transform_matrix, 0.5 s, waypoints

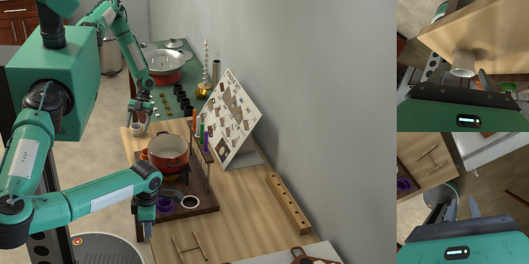R 382 -394 266, 0 1 -100, 9 -100 -1, 28. L 210 440 46, -16 -62 -77, 97 -25 0, 80. Base. Camera 551 -1348 1309, -2 81 -58, 100 4 2
right matrix: 0.996 0.086 -0.003 0.382 0.086 -0.996 0.011 -0.394 -0.002 -0.011 -1.000 0.266; gripper: 0.028
left matrix: 0.194 0.968 -0.160 0.210 0.741 -0.251 -0.623 0.440 -0.643 0.002 -0.766 0.046; gripper: 0.080
base: 0.000 0.000 0.000

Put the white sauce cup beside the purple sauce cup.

right matrix: 0.996 0.086 -0.003 0.382 0.086 -0.996 0.012 -0.394 -0.002 -0.013 -1.000 0.266
left matrix: 0.192 0.968 -0.161 0.210 0.741 -0.251 -0.623 0.441 -0.643 0.001 -0.766 0.045; gripper: 0.053
